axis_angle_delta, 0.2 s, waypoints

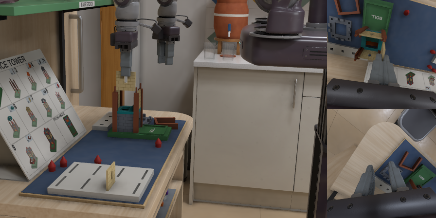R 420 -238 208, 1 0 -100, -76 65 -1, 32. L 485 54 213, 1 0 -100, -4 100 0, 3. Base. Camera 112 1452 467, 18 -95 -25, -98 -19 2

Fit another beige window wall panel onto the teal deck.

right position: 0.0 0.0 0.0
left position: 0.0 0.0 -0.5; gripper: 0.0
base: 0.0 0.0 0.0
